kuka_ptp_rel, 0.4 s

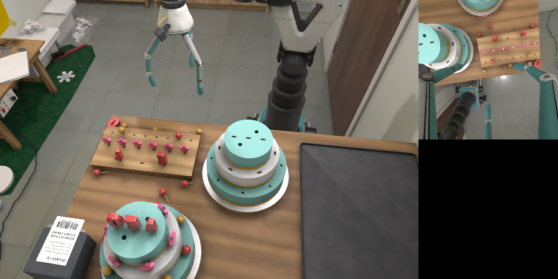R joints 116 70 -81 111 -77 108 -14, 442 -298 1069, 11 2 -99, -53 -84 -7, 138, tips 0 -76 199, 65 38 199, -65 38 200. Torso joints 271. Base. Camera 1039 -28 1638, -58 -20 -79, -27 96 -4

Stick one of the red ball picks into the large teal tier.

PTP_REL {A1 -2.83, A2 6.79, A3 2.28, A4 -6.22, A5 -6.45, A6 -7.87, A7 -21.19}
GRIP(139.0)
